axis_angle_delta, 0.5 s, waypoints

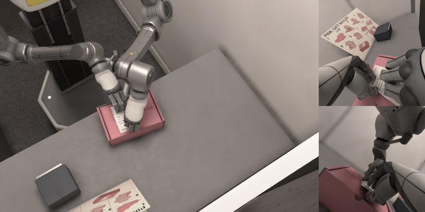R 480 5 946, 59 -7 -80, 80 -10 60, 14, tips 16 35 134, 24 64 135, 7 65 135, -11 66 131. L 556 5 943, -6 7 -100, -65 75 10, 20, tips 15 -32 134, 24 -67 135, 7 -69 135, -11 -70 132. Base. Camera 958 -236 2170, -29 27 -92, 59 80 5

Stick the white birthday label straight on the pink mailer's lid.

right position: -2.8 1.0 -0.2; rotation: 0.15 0.86 -0.49 4.3; gripper: 2.4; thumb: -0.2 -1.0 0.2; index: 0.0 0.0 0.0; middle: 0.0 -0.1 0.0; ring: 0.0 0.0 0.0
left position: 0.0 0.1 -0.6; rotation: 0.78 0.61 0.12 0.6; gripper: 2.9; thumb: 0.0 0.0 0.0; index: 0.2 -1.3 0.2; middle: 0.0 -0.5 0.2
